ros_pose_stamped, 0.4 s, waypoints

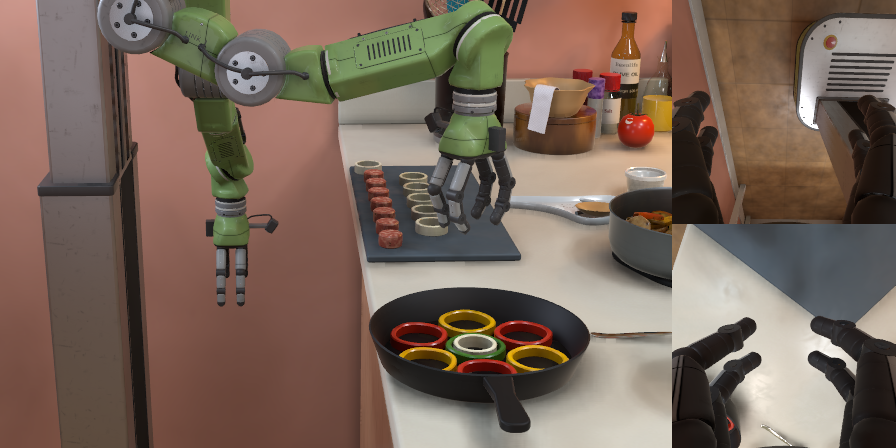R 456 -267 992, 0 -1 -100, 79 62 -1, 47, tips 19 -32 146, 18 32 146, -18 31 146, -18 -31 147. L 86 284 679, 0 0 -100, 0 -100 0, 126, tips 18 74 147, 18 -74 147, -18 -74 147, -18 74 147. Base. Camera 211 -1710 1455, 4 95 -31, 100 -4 0
right_pose: {position: {x: 0.4560, y: -0.2672, z: 0.9923}, orientation: {x: 0.438, y: 0.899, z: -0.005, w: 0.005}}
right_gripper: {position: 0.0473}
right_thumb: {thumb_x: 0.0187, thumb_y: -0.0317, thumb_z: 0.1462}
right_index: {index_x: 0.0184, index_y: 0.0316, index_z: 0.1463}
right_middle: {middle_x: -0.0184, middle_y: 0.0312, middle_z: 0.1465}
right_ring: {ring_x: -0.0184, ring_y: -0.0310, ring_z: 0.1466}
left_pose: {position: {x: 0.0858, y: 0.2836, z: 0.6788}, orientation: {x: -1.000, y: 0.001, z: 0.001, w: 0.001}}
left_gripper: {position: 0.1261}
left_thumb: {thumb_x: 0.0184, thumb_y: 0.0740, thumb_z: 0.1466}
left_index: {index_x: 0.0184, index_y: -0.0741, index_z: 0.1465}
left_middle: {middle_x: -0.0184, middle_y: -0.0741, middle_z: 0.1465}
left_ring: {ring_x: -0.0184, ring_y: 0.0740, ring_z: 0.1466}
base: {forward: 0.0000, left: 0.0000, turn_left: 0.000}

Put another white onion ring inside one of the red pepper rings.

right_pose: {position: {x: 0.4218, y: -0.1373, z: 0.9763}, orientation: {x: 0.637, y: 0.771, z: -0.001, w: 0.003}}
right_thumb: {thumb_x: 0.0188, thumb_y: -0.0319, thumb_z: 0.1462}
right_index: {index_x: 0.0184, index_y: 0.0318, index_z: 0.1463}
right_ring: {ring_x: -0.0184, ring_y: -0.0309, ring_z: 0.1466}
left_pose: {position: {x: 0.0858, y: 0.2836, z: 0.6787}, orientation: {x: -1.000, y: 0.001, z: 0.001, w: 0.001}}
